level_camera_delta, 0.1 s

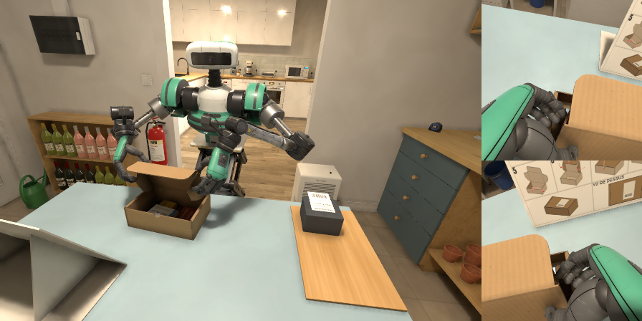R -323 375 665, 69 71 -10, -56 44 -70, 41, tips 15 18 124, 22 74 125, 4 74 125, -13 75 122, -27 77 109. L -129 374 619, -67 71 22, -18 -44 88, 41, tips 15 -18 124, 21 -74 125, 4 -74 126, -12 -75 122, -27 -76 109. Base. Camera 1341, 2 43 90, 100 -4 0

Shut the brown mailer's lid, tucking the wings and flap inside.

R497518484512500497498t500502500i500500500m500501500r500500500l500500500 L497518485511499497498t499498500i500500500m500500500r500500500l500500500 B500500500
